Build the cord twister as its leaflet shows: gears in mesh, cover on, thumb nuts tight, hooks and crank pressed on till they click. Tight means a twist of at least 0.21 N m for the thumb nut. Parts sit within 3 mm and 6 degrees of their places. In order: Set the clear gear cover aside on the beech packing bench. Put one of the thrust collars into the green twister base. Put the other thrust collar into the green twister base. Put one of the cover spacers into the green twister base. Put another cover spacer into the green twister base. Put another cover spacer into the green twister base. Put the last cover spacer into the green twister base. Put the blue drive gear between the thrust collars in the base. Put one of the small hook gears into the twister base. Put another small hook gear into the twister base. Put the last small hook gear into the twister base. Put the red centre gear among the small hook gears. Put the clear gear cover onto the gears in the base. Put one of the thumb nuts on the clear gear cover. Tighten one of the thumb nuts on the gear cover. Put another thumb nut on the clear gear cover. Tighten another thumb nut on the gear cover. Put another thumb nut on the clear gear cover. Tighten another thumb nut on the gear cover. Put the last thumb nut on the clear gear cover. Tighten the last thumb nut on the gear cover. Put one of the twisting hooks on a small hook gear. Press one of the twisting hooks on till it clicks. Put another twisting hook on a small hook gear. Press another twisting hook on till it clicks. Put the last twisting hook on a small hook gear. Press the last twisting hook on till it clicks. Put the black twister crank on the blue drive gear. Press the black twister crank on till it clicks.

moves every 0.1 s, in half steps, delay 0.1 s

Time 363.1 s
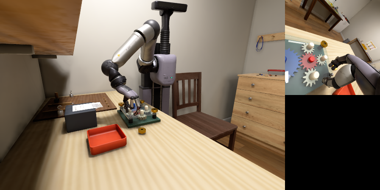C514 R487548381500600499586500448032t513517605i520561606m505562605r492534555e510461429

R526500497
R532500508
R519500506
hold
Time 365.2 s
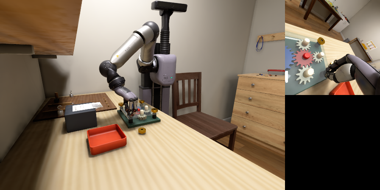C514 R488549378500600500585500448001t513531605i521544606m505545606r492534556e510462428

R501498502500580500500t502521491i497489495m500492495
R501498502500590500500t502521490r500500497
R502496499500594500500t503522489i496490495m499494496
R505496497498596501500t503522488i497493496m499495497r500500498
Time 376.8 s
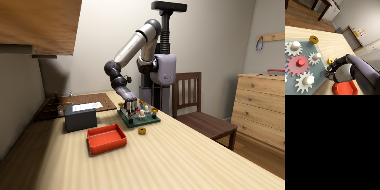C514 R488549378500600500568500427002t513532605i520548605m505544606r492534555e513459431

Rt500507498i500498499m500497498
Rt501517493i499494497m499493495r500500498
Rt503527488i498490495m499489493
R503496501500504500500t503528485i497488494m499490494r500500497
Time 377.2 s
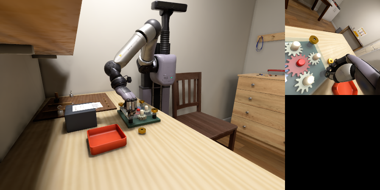C514 R488549378500600500568500427000t513533605i520546605m505540604r492534555e513459431

R504496498499528498500t503526486i497490495
R506496494497558499500t503523487r500500498
R507496492498580501500r500500498
R505496493498592501500i499495498r500500498
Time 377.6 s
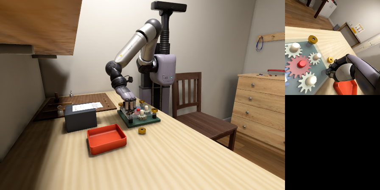C514 R487549379500600500559500419000t513538603i518540602m505535601r492534552e514458432

R504496491500596500500r500500498
R502498492500592500500t503524487r500500498
R502498492498566501500r500501498
R502498492498538501500m499495497r500501498
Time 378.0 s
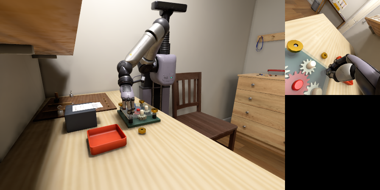C514 R488549379500600501511501401000t513537603i519540602m504534601r492534549e525457437

R500500491
Rr500501499
hold
Rt503525487r500501499
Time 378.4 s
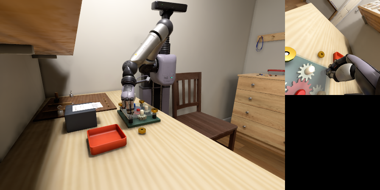C514 R488549379500600500495500400000t513537603i519539602m504534601r492535547e529457438

R500498491t503521489i499497498m500498498r500501500
Rt501505497i501507502m501510503r500499503
R500496491t500485501i501518503m501522504r500500506
R500494491t500478501i502521503m500524504r500498507
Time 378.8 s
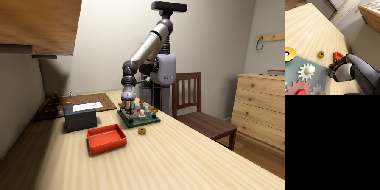C514 R488549379500600500495500400000t513537603i519540602m504537601r492535549e529457439

R498486492500500500500t500479502i502523503m501519504r500499506
R501472497500498500500i499512500m501513501r500499503e502490512
R504460498500490500500t500497500i499503500m501506501
R509464495500480500500t500496500i499503500m500506500
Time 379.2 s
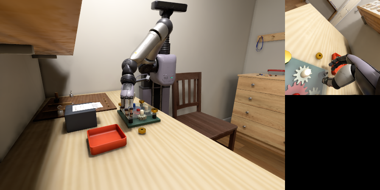C514 R488546377500600500496500400034t513516605i520564605m505561605r492534555e528456439

R509476488500470500500i500502500m500504500
R512490484500462500500
R514498483500456500500
R515502482500452500500
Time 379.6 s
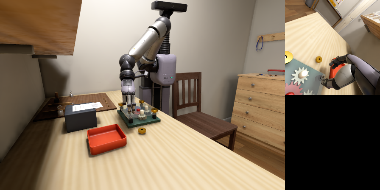C514 R489542375500600500513500401041t512513605i520566605m505566605r492534555e526454440

R517502482500452500500
R517502482499452498500
R517502482499452498500
R515502482500452500500
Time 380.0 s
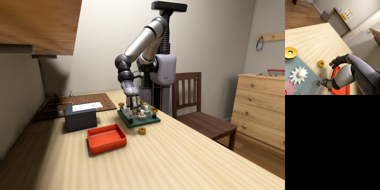C514 R492543372500600500539500408041t512513605i520566605m505566605r492534555e521455437

R515502481500452500500
R515502481500452500500
R515502482500452500500
R515502482498452501500
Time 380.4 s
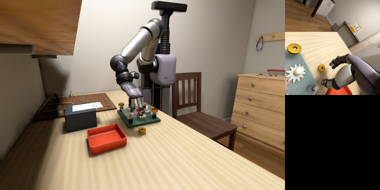C514 R494544369500600500563500422041t512513605i520566605m505566605r492534555e516458433

R515502482498452501500
R515502482500452500500
R516502480500452500500
R517504482500452500500
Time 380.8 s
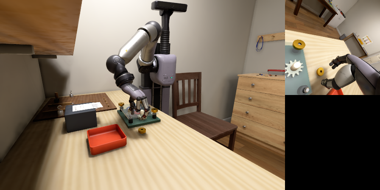C514 R497544365500600500582500442041t512513605i520566605m505566605r492534555e513462429

R515506482500456500500
R512512484500460500500
R510520490500470500500
R506526494499482498500
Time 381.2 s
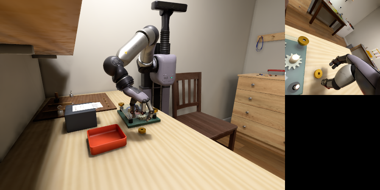C514 R499546362500600500593501464041t512513605i520566605m505566605r492534555e509467425

R504524500
R503516501500496500500
R501508502
hold
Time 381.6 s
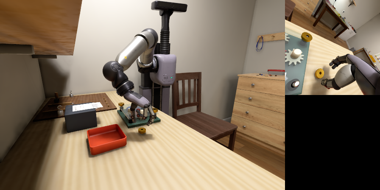C514 R499550362500600500595500470041t512513605i520566605m505566605r492534555e508471423

hold
hold
R502518499
R502536499t500502500i500497500m500497500
R502550499t500506499i500498500m500498500
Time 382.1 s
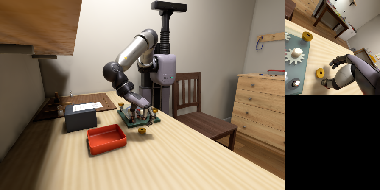C514 R499551362500600500595500470041t512513605i520566605m505566605r492534555e508472422

R501548502t500502500i500498500m500498500
R501534502
hold
hold
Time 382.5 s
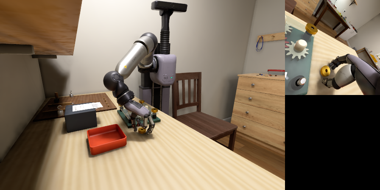C514 R499558361500600500595500470036t512516605i520564605m505564605r492534555e507476420

Rt500504500i500496500m500496500
Rt500505500m500495500
Rt500505500i500496500m500495500
Rt500505500i500496500m500495500
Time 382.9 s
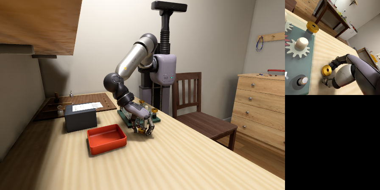C514 R499559361500600500595500470030t512518605i520561605m505561605r492534555e507477420

Rt500505500i500496500m500495500
Rt500505500i500496500m500495500
Rt500500499i500501500m500495500
Rm500495500
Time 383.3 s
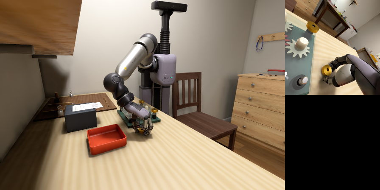C514 R499559361500600500595500470022t512522605i520558605m505554605r492534555e507477420

Rm500495500
Rm500495500
Rm500495500
Rm500495500
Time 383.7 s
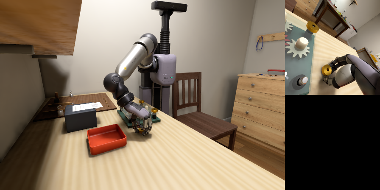C514 R499559361500600500595500470020t512521604i520559605m505548605r492534555e507477420

hold
Rt501505499i500497499m500498498r500500499
Rt501508499i499495499m500498498r500500497
hold
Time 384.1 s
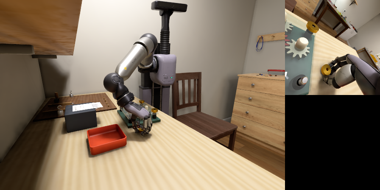C514 R499559361500600500595500470017t512522604i520558605m505544605r492534555e507477420

Rr500500498
Ri500497500m500498500r500500498
Ri500496500r500500498
Rt500504499r500500498
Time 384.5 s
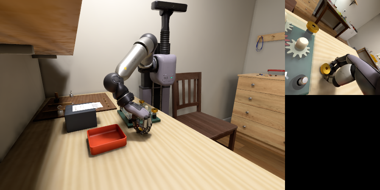C514 R499559361500600500595500470010t513526604i520556605m505542604r492534552e507477420

Rt500506499i500495499m499498499r500500498
Rr500500498
Rt501506499m500498500r500501498
Rt501502500i500499500m500501501r500500499
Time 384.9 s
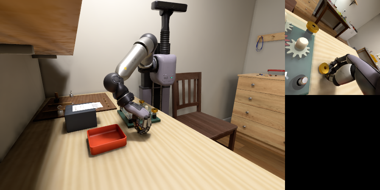C514 R499559361500600500595500470002t512531603i520552604m505540603r492534549e507477420

Rt500493501i500506501m501511502r500500502
Rt500484502i500512501m501520502r500499505
Rt500482502i500513501m500522501r500499507
Rt500487500m500516500
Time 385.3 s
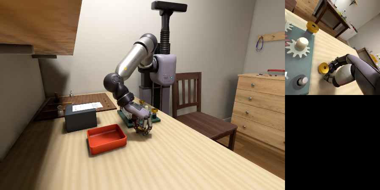C514 R499559361500600500595500470023t513522604i520560605m506554606r492534552e507477420

Ri500504500r500500502
hold
Rt500499500
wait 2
R502490504
R502478504
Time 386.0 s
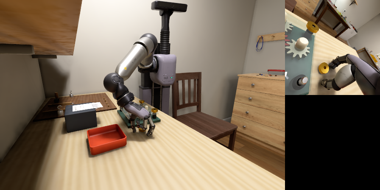C514 R499559361500600500595500470041t513512604i520566606m506566605r492533555e507477420

R502466504
R499462503
R499468503
R501480502
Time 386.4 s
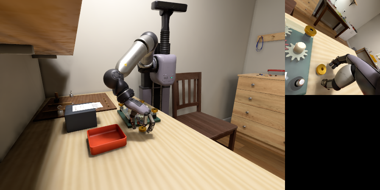C514 R499555362500600500595500470041t513512604i520566606m506566605r492533555e508474421

hold
hold
hold
R504492511
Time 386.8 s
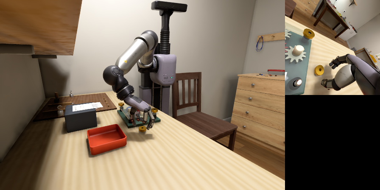C514 R499553362500600500595500470041t513512604i520566606m506566605r492533555e508473421

R507486521
R509480529498498501500
R509480529
hold
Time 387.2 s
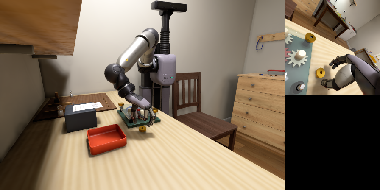C514 R500551364500600500595500470041t513512604i520566606m506566605r492533555e509471423

hold
hold
hold
R500518504
R501536506t500501500
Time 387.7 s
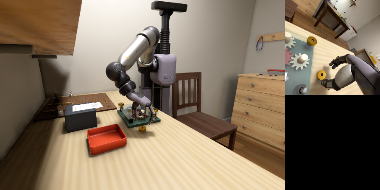C514 R501550366499600500596500471041t513512604i520566606m506566605r492533555e510468424

R501550506t500506500i500497500m500497500
R500548504t500503500
R500534504t500506499i500496499m500497499e488516491
Rt500499500i500499500m500499500
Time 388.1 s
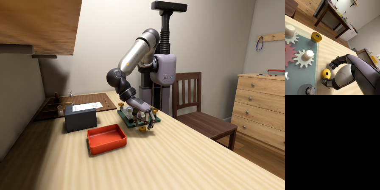C514 R501557367500600500596500471036t513516604i520564606m505564605r492533555e510472422

hold
Rt500502500i500497500m500497500
Rt500504500i500495500m500495500
Ri500495500m500495500
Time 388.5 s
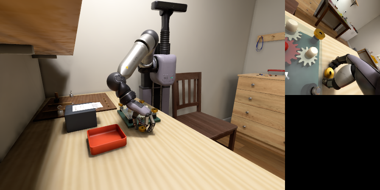C514 R501559367500600500596500471034t513516604i520562605m505562605r492533555e509473422

Rt500504500i500495500m500495500
Rt500499500i500495500m500498500
Ri500495500m500501500
Rt500503500i500499500m500498500
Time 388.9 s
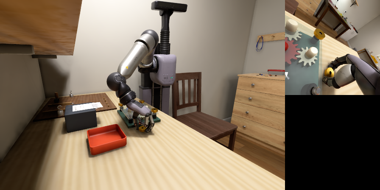C514 R501559367500600500596500471026t513519604i520556606m505558606r492533555e509473422

Rt501511498i499497499m500495498r500500499
Rt501515497i499496498m500493498r500500497
Rt501511497m500495498
Rt501512497i499495498m499494498r500500497
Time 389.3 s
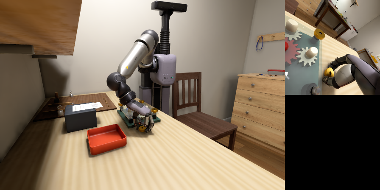C514 R501559367500600500596500471023t513520604i520555605m506557605r492534554e509473422

hold
Rt500511498r500500498
Rm500494498r500500498
hold
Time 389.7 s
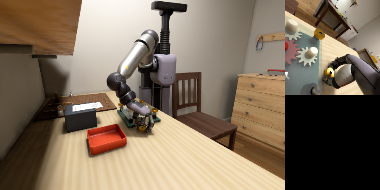C514 R501559367500600500596500471023t513520604i519555605m505557605r492534551e509473422

Rt500512497r500500498
Ri500494499r500501498
R503490501t501513497
R503474501m500493498
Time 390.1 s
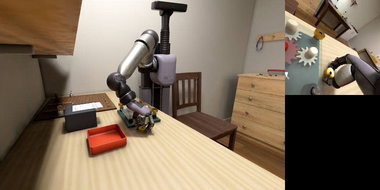C514 R501559367500600500596500471023t513520604i520555605m505557605r492534549e509473422

R501450502r500501499
R498426505t501514496
R486420517500504500500m500493497
R465430533502510499500i499493498r500501499
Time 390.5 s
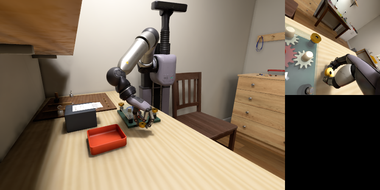C514 R501553367499600500596500471023t513521604i520555605m505557605r492535547e510469424

R448448547502514499500t501514496m500492497
R438466557500518500500
R444482551500516500500t501515496i498493498
R460498540
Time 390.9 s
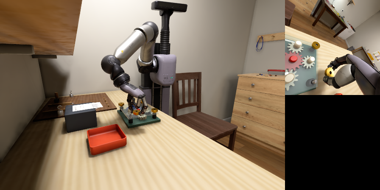C514 R493544373500600500593500464022t513521604i521555605m505557605r492536546e509462429

R477506524500506500500t501516496i498492498
R490508510
R497506504
R503502501
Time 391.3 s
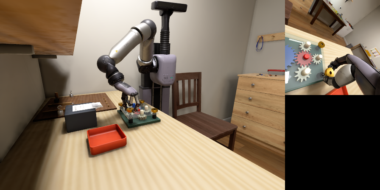C514 R488544378500600500592500460023t513521604i519555605m505557605r492536546e507460430

hold
R503500501
hold
hold
hold
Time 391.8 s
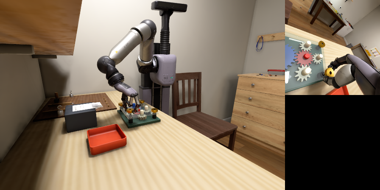C514 R488545378500600500591500460023t513521604i519555605m505557605r492536546e507460430

R502500504
R501502506
R500506504
R499508503
R499508503
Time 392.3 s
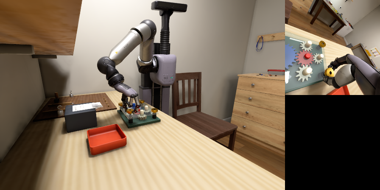C514 R488546378500600500591500460023t513521604i519555605m505557605r492536546e506460430

R498504505
R502502508
R505502509
R508502502
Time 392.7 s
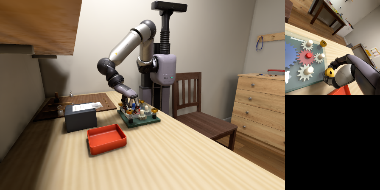C514 R488546379500600500591500460022t513521604i519555605m505557605r492536546e506460429

R508502498
R503502494
R497502495
R497506499
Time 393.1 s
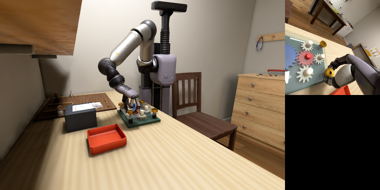C514 R489547378500600500591500460023t513521604i519555605m505557605r492536546e507460429

R498506505500504500500
R501504506500528500500
R500500504500554500500e515478519
R500498504500576500500
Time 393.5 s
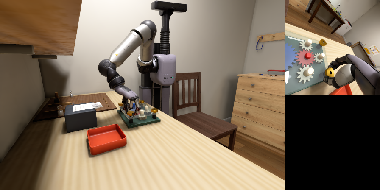C514 R488548378500600500588500453022t512521604i519555606m505558605r492536546e507461429

R500500504500580500500
R500500504500560500500
hold
R497500504500514500500
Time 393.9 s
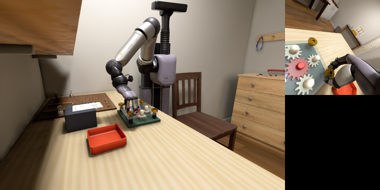C514 R489548378500600500564500423022t510522604i520555606m505558605r492536546e511457433

hold
hold
hold
R501500502
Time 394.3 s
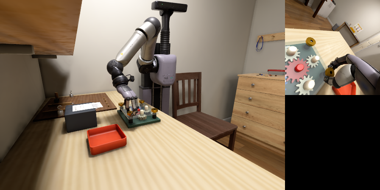C514 R488548378501600500561499421022t511522604i520556606m505558605r492536546e512456434

R501500502501504502500t504514496i499491497m500490497
R503502501501524502500
R503502501500548500500
R503500501500566500500
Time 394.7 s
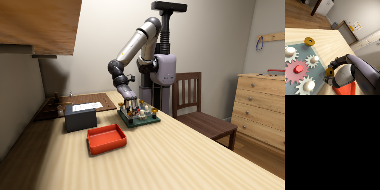C514 R488548378500600500555500417022t512521604i520555605m505558605r492536546e513456434

R502500504500574500500
R501500502500576500500
R501500502500574500500
R502498504500554500500
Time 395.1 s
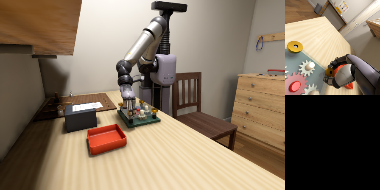C514 R489548378500600500518500402022t512521604i520555605m505557605r492536546e520455437

R502496504
R502492504
R502490504
hold
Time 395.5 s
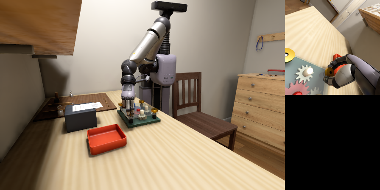C514 R489548378500600500500500400022t512521604i520555605m505558606r492536546e525454440

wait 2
Rt503511497i499493498m500493497
Rt501504499i500498499m500497499
Rt500499500i500501500m500501500
Rt500498500i500502500m500502500
Rt500497500i500503500m500503500
